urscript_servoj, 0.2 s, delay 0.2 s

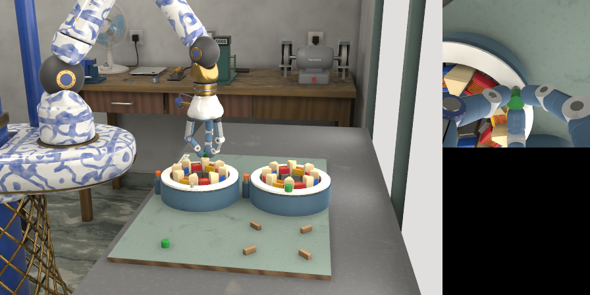R joints -25 26 -42 123 27 40 -53, 424 -73 99, 0 0 -100, 95 31 0, 12, tips 0 -14 147, 12 7 147, -12 7 146. Torso joints 524. Base. Camera 421 -1359 528, 3 95 -31, 100 -4 -1
servoj([-0.4327, 0.4476, -0.7358, 2.1539, 0.4650, 0.7015, -0.9330])
rq_move(234)
set_thumb([0.000, -0.014, 0.147])
set_index([0.012, 0.007, 0.147])
set_middle([-0.012, 0.007, 0.146])
set_torso([0.524])
set_base([0.000, 0.000, 0.0000])

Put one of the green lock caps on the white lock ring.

servoj([-0.4111, 0.4684, -0.7117, 2.1632, 0.4908, 0.6731, -0.9568])
rq_move(255)
set_thumb([0.000, -0.007, 0.143])
set_index([0.003, 0.001, 0.142])
set_middle([-0.005, 0.003, 0.142])
set_base([0.000, 0.000, 0.0001])
